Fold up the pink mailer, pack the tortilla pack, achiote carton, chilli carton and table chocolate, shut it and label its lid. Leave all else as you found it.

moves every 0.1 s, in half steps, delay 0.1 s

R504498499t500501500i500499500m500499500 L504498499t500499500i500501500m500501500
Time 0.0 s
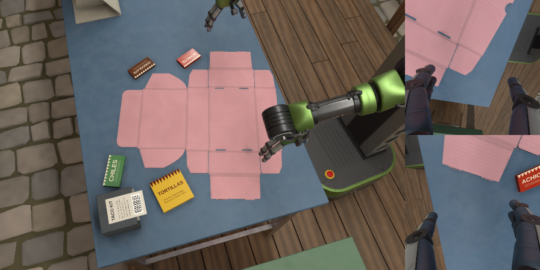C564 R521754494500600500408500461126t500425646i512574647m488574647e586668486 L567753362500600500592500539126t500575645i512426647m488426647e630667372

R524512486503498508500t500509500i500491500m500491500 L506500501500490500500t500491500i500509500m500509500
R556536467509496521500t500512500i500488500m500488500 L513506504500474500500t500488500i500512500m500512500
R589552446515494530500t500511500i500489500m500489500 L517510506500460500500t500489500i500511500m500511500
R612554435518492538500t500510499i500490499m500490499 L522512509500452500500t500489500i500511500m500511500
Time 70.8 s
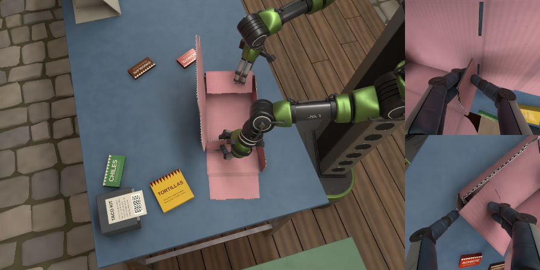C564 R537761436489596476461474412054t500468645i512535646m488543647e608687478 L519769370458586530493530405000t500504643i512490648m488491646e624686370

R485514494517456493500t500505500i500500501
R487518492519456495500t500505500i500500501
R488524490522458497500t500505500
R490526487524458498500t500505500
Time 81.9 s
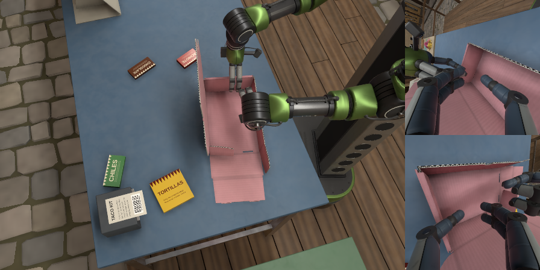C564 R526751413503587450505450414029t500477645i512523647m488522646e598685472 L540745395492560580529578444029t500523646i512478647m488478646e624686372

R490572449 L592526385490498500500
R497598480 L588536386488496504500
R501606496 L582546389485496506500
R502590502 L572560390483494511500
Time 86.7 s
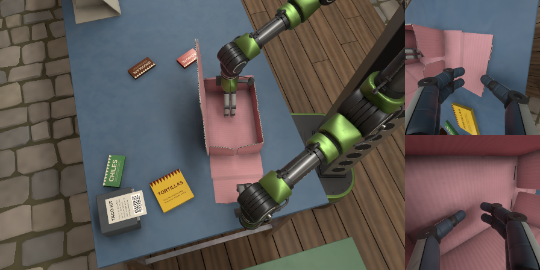C564 R524773407503586449505449414026t500479644i512522647m488522646e588682464 L534764324494582558508558419028t500523646i512478647m488478647e600685358

hold
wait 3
L494502501
Rt500467504
hold
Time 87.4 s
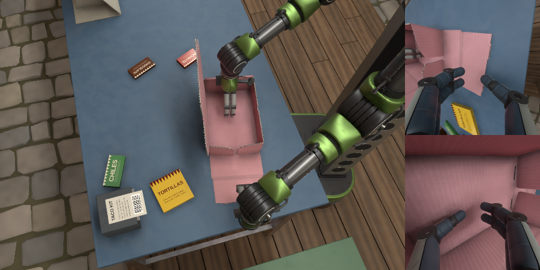C564 R524773407503586449505449414026t500479644i512522647m488522646e588682464 L534764324494582557508558419028t500523646i512478647m488478647e599685358

hold
hold
R505522503 L498526502
R505518503 L497548507
L497552509
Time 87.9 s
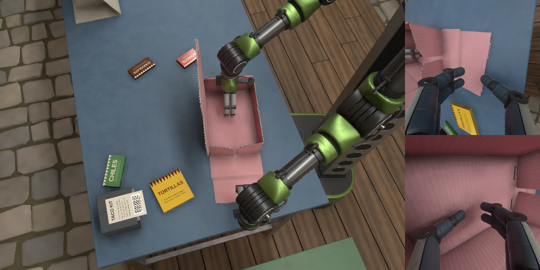C564 R524773406503586449505449414027t500479644i512522647m488522646e588682464 L533767324495582557508558419028t500523646i512478647m488478647e599684358

L498540510
L498524514
L498512516
Rt500469503 L499506518
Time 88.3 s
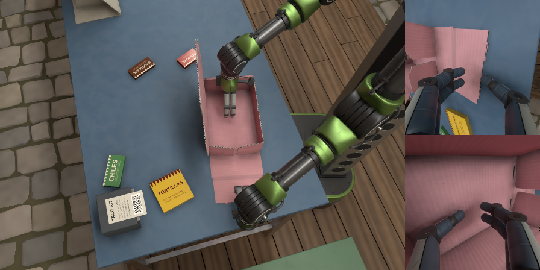C564 R524773406503586449505449414028t500478645i512522647m488522646e588682464 L533773326495582557508558419028t500523646i512478647m488478647e598684357

L499502518
L497502519
L496500517
L498502514
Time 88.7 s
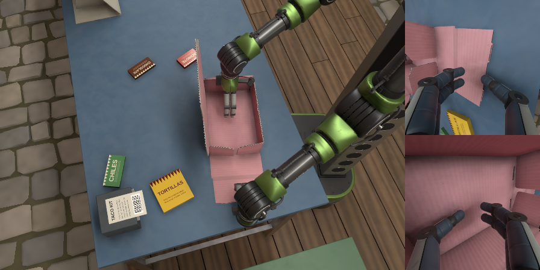C564 R524773406503586449505449414028t500477645i512522647m488522646e588682464 L533772328494582557508557418030t500525646i512478647m488478647e599685358

Rt500470503
Lt500498500
Lt500497500
Rt500471503
Lt500496500
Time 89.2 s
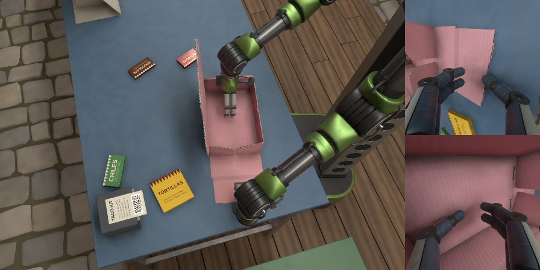C564 R524773406503586449505449414028t500477645i512522647m488522646e588682464 L533772328494583556508556418031t500526646i512478647m488478647e599685359

hold
L498504514t500495499
Rt500472504 L498504516
L499500518t500494499
L498494516t500493499
L498490516t500491499
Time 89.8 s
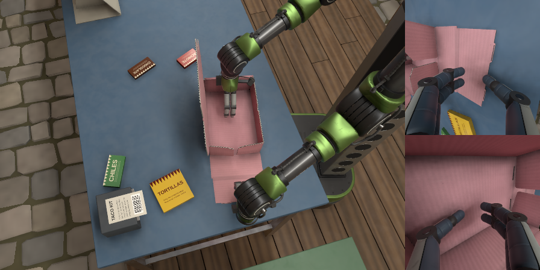C564 R524773406503586449505449414028t500477645i512522647m488522646e588682465 L533772329494583556508556418033t500528646i512478647m488478647e600685359

L498486514
L498484514t500488498
L498480516t500486497
L499478518t500485496
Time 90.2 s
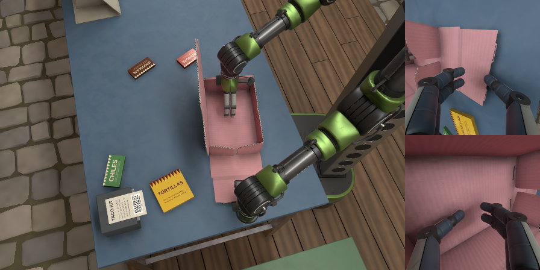C564 R524773406503586449505449414028t500477645i512522647m488522646e589682465 L533769329494583556508556418034t500529647i512478647m488478647e601685360

L499474520t500484496
Rt500473503 L497472523t500483496
L498468527t500483496
L497466535t500484496
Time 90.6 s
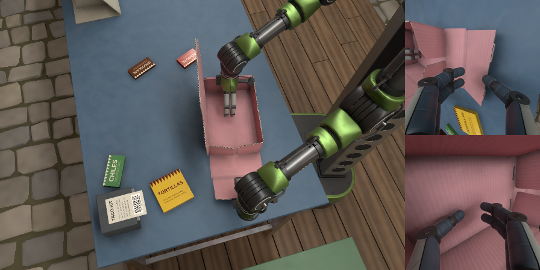C564 R524773406503586449505449414028t500477645i512522647m488522646e588682465 L533764330494583555508556417030t500525646i512478647m488478647e602686362

L496464543t500485496
L496466553
L496472555t500492498
L496482543t500499501
